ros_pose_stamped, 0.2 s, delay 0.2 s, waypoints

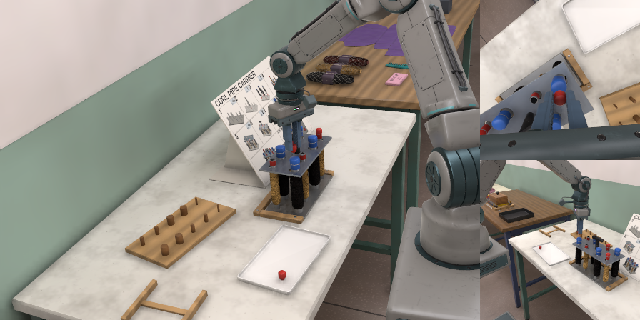R 477 -289 212, 0 0 -100, 58 82 1, 16. Base. Camera 62 1058 906, 35 -82 -46, -94 -34 -10
pose: {position: {x: 0.4770, y: -0.2887, z: 0.2124}, orientation: {x: 0.302, y: 0.953, z: 0.002, w: 0.002}}
gripper: {position: 0.0163}
base: {forward: 0.0000, left: 0.0000, turn_left: 0.000}

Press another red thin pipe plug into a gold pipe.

pose: {position: {x: 0.4703, y: -0.3427, z: 0.2031}, orientation: {x: 0.299, y: 0.954, z: -0.001, w: 0.003}}
gripper: {position: 0.0003}
base: {forward: 0.0000, left: 0.0000, turn_left: -0.001}
